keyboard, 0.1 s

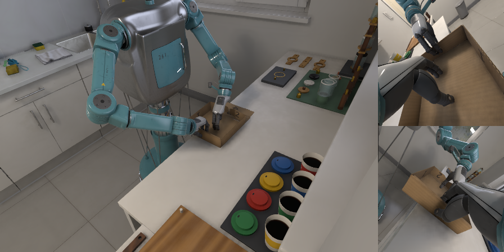R 5 714 816, 17 96 20, 62 -27 74, 0, tips 16 41 122, 22 56 125, 4 57 124. L 91 727 912, 0 100 0, 34 0 94, 66, tips 15 -7 125, 21 -89 125, 4 -87 125. Base. Camera 743, -5 63 78, 100 7 0

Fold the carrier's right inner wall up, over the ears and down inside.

R> d1 f1 k3 j2 x1 thumb 0 2 -1 index 0 -1 -1 L> z2
